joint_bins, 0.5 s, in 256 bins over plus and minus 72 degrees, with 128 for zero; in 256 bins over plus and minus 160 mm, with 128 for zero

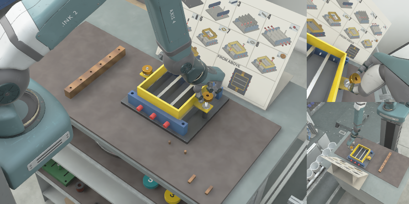R joints 22 49 117 -23 0, 547 -178 111, 0 -1 -100, 93 -37 1, 15, tips 16 27 125, 15 68 125, 7 45 63. Torso joints 836. Base. Camera -243 -624 1079, 52 42 -74, 63 -78 0

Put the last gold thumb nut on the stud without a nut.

128 130 126 127 128 0 128 128 128 128 128 128 128 128 128 128 128 128 128
